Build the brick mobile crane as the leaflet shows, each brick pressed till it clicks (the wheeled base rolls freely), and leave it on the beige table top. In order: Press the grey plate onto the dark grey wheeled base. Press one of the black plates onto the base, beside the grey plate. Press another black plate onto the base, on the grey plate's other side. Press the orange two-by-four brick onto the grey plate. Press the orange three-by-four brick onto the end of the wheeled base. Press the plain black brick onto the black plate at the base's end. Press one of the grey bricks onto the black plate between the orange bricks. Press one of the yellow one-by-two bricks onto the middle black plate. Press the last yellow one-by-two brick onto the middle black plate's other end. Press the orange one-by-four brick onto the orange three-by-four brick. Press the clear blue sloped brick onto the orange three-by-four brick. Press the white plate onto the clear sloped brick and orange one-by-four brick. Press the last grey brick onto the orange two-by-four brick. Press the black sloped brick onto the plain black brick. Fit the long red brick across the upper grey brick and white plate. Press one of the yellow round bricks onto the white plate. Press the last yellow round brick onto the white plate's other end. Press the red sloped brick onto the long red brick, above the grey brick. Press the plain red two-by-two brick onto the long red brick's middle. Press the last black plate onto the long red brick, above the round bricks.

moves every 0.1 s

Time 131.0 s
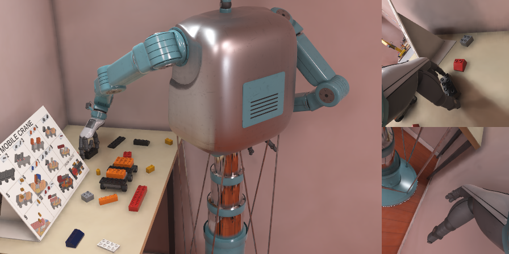C527 R573751684541591495422537551096t515488623i521606624m504606625e621664634 L396743672500600500544500590053t515499625i515407626m506456574e430654640

hold
Lt500496500i500503500
hold
Li500503500
Lt500496500i500503500
Lt500496500i500503500
Li500503500
Lt500497500i500504500
Lt500497500
Lt500497500i500504500
Lt500501500i500499500
Lt500491500i500509500m500500499
Lt501480498i501520498m500500497
Lt502472496i502528496
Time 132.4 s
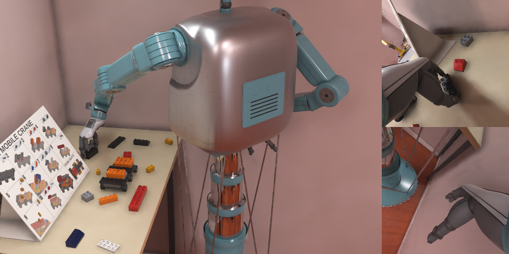C527 R573751684541591495422537551096t515488623i521606624m504606625e621664634 L396743672500600500544500590039t515490625i515417626m506456573e430654640

Lm500500497
Lt502472495i503529495m500500497
Li503529494m500500497
Lm500500497
